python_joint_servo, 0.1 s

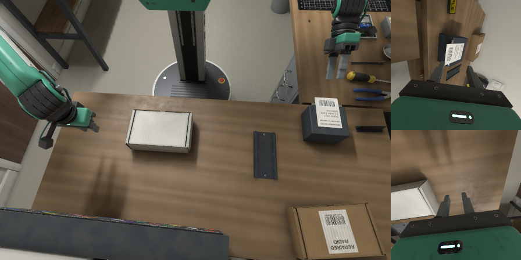R joints 104 39 -116 93 -75 75 49, 614 -226 124, -9 0 -100, 0 -100 0, 30. L joints 99 129 -113 131 68 -28 -81, 375 562 147, 82 -1 -58, 58 0 82, 56. Torso joints 628. Base. Camera 857 179 752, -38 -9 -92, -10 99 -5
right.servo_j([1.822, 0.672, -2.032, 1.617, -1.310, 1.316, 0.848])
right.gripper.move(0.030)
left.servo_j([1.735, 2.253, -1.969, 2.293, 1.193, -0.485, -1.420])
left.gripper.move(0.056)
torso.move(0.628)
base.move(0.000, 0.000, 0.000)

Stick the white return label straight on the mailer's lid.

right.servo_j([1.820, 0.671, -2.032, 1.616, -1.311, 1.315, 0.848])
left.servo_j([1.757, 2.242, -1.997, 2.283, 1.169, -0.484, -1.408])
torso.move(0.629)
